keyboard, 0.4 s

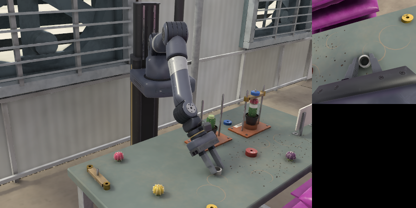R 227 626 968, 49 71 -51, -72 0 -70, 33. Camera 646, 1 38 93, 100 -3 0

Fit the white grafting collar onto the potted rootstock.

> d4 r68 w16 x2
